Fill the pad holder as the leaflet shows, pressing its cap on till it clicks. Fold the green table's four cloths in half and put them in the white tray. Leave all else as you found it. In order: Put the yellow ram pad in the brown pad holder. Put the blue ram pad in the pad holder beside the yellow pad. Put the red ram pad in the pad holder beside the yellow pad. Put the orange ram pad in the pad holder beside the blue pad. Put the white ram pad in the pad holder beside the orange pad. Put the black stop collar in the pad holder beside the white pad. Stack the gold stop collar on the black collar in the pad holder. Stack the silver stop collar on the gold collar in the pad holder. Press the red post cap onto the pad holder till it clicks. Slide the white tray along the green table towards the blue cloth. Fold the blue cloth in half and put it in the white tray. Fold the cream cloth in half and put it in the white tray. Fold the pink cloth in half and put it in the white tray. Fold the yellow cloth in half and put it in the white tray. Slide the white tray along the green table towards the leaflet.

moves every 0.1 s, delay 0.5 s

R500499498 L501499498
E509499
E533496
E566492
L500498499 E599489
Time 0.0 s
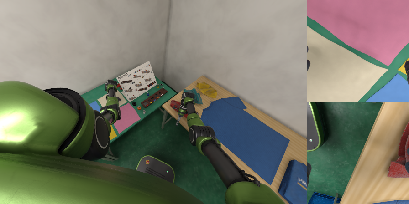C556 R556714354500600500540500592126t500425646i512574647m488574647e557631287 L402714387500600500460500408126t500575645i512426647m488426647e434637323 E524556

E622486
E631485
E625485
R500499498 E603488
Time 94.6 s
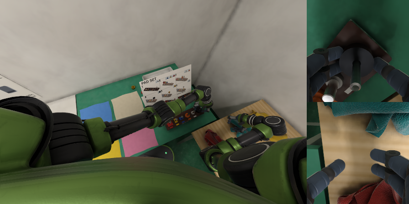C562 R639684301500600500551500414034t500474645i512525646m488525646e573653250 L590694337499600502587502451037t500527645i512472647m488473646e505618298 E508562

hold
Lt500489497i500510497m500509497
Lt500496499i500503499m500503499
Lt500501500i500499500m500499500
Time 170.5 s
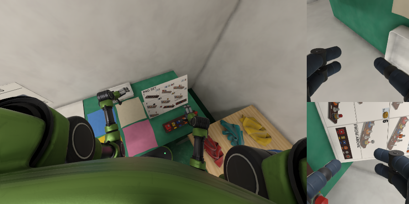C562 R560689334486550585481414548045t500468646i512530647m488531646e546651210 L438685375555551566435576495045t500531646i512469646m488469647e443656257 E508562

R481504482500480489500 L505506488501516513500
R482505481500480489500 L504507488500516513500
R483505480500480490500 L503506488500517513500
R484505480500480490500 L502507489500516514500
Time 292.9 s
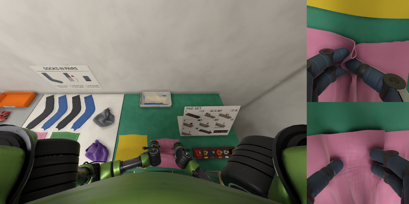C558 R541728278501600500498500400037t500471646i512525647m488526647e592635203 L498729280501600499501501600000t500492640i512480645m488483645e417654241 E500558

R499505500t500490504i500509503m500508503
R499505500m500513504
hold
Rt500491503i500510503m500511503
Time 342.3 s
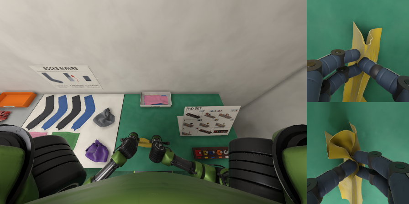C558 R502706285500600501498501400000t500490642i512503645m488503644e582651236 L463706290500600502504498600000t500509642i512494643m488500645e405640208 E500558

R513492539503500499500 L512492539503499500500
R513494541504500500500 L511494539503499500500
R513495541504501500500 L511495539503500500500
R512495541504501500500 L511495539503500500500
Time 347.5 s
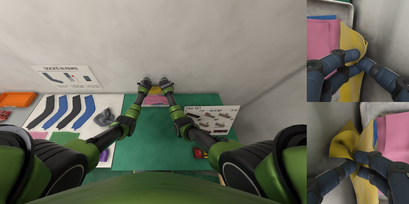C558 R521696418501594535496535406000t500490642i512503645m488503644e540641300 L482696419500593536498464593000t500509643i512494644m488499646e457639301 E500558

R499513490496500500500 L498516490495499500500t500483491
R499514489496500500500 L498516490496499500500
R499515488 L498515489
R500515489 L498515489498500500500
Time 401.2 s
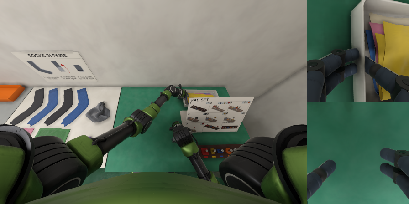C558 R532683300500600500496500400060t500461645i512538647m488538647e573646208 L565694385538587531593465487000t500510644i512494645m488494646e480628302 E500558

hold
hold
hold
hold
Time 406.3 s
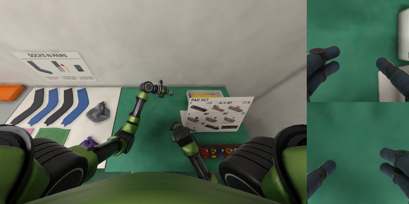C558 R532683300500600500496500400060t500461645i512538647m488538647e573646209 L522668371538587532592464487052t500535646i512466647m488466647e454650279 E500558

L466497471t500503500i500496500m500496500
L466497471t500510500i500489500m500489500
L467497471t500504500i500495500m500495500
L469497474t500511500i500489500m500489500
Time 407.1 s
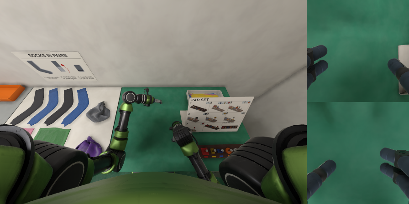C558 R532683300500600500496500400060t500461645i512538647m488538647e573646209 L499666353538587532592464487083t500551646i512451647m488451647e443656258 E500558

Lt500508499i500492499
Li500497500
hold
Lt500501500
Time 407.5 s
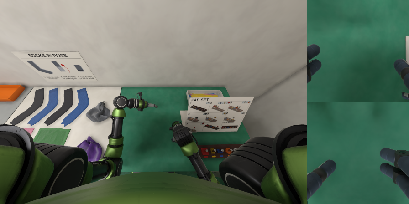C558 R532683300500600500496500400060t500461645i512538647m488538647e573646209 L487665343538587531592464487104t500561646i512440647m488440647e441657249 E500558

hold
hold
L500500499
hold
L500501500
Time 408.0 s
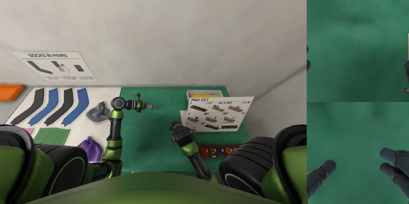C558 R532683300500600500496500400060t500461645i512538647m488538647e573646209 L485665341538587531593464487126t500575645i512426647m488426646e441657247 E500558

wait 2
L500499499
hold
R500498499 L500497499
R500493499e500494501 L500493499e500493500
R500485499e500485501 L500485499e500485500
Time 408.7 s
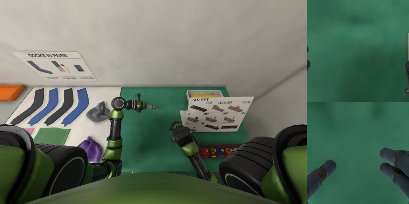C558 R532683300500600500496500400060t500461645i512538647m488538647e573646209 L485665341538587531593465487126t500575645i512426647m488426646e441657247 E500558

R500477499e500478501 L500477499e500478500
R500471499e500477502 L500471499e500475502
R500470499e499477502 L500470499e500475502
R500472499e500477502 L500472499e500476501
R500475500e500477501 L499475499e500476500
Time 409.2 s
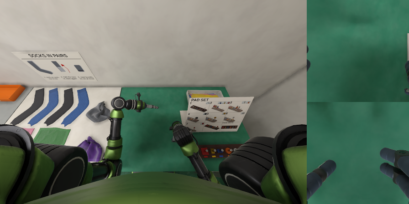C558 R532683300500600500496500400060t500461645i512538647m488538647e573647209 L485665341538587531593465487126t500575645i512426647m488426646e441657248 E500558

R499476500e500476501 L499476499e500476500
R499477499e500476501 L500476499e500475500
R500476499e501476500 L500476499e500476500
R500477499e500476500 L500477499e500476500
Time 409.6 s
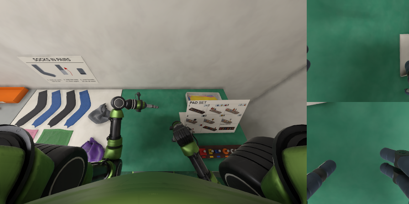C558 R533681300500600500496500400060t500461645i512538647m488538647e573647209 L485663341538587531593465487126t500575645i512426647m488426646e441658248 E500558

R500476499e500476500 L500476499e500476500
R500478499e500476500 L500478500e500476499
R500483499e501475499 L500482500e500476497
R500490499e501483499 Le500484497
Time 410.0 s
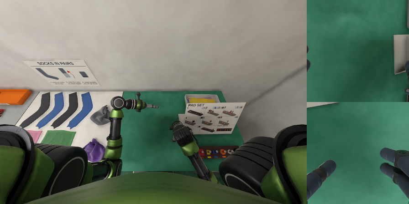C558 R532681300500600500496500400060t500461645i512538647m488538647e573647210 L485663341538587531593465487126t500575645i512426647m488426646e441658248 E500558

R500496499
hold
hold
hold
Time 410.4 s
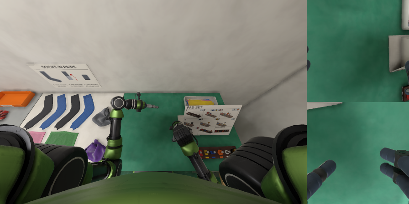C558 R532682300500600500496500400060t500461645i512538647m488538647e573647209 L485664341538587531593465487126t500575645i512426647m488426646e441658248 E500558

hold
Rt500492500i500507500m500507500
Rt500484500i500516500m500516500
Rt500477500i500523500m500523500
Rt500476500i500525499m500526499
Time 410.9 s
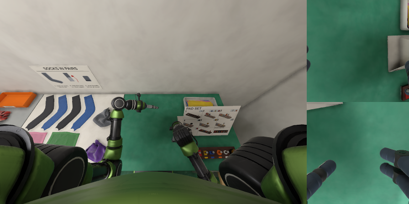C558 R532683300500600500496500400060t500461645i512538647m488538647e573646209 L485665341538587531593465487126t500575645i512426647m488426646e441657247 E500558

Rt500480500i500518500m500518500
Rt500487499i500513499m500513499
hold
Rt500498500
hold
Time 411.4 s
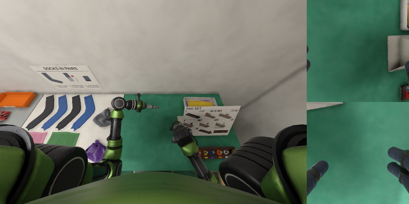C558 R532683300500600500496500400089t500446646i512552647m488553648e573646209 L485665342538587531593465487126t500575645i512426647m488426646e441657248 E500558

hold
hold
hold
hold
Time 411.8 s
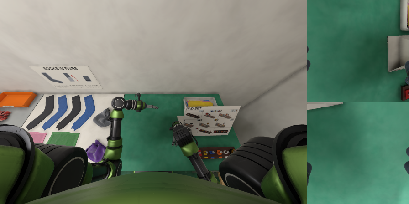C558 R532683300500600500496500400126t500425645i512573646m488574647e573646209 L485665342538587531593465487126t500575645i512426647m488426646e441657248 E500558

hold
hold
hold
hold
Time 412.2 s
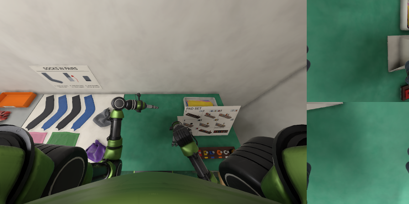C558 R532683300500600500496500400126t500425646i512574646m488574646e573646209 L485665342538587531593465487126t500575645i512426647m488426646e441657248 E500558

hold
hold
hold
hold
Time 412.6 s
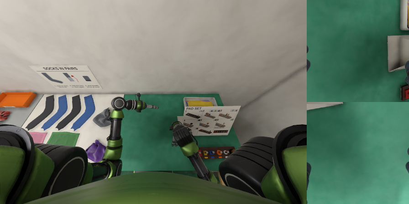C558 R532683300500600500496500400126t500425646i512574646m488574646e573646209 L485665342538587531593465487126t500575645i512426647m488426646e441657248 E500558

done
